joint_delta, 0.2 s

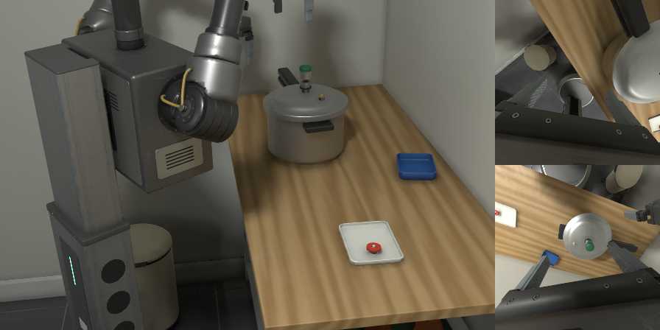R joints 152 -15 -146 69 -25 79 -168, 526 8 1255, 0 0 -100, 0 100 0, 110. L joints 135 28 -124 110 -67 33 0, 491 237 1088, 0 0 -100, 24 -97 0, 110. Torso joints 699. Base. Camera -587 -1302 1702, 52 72 -46, 80 -60 -4

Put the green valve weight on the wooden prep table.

R479511522502466474560460 L498501503500497499530460 B500500500
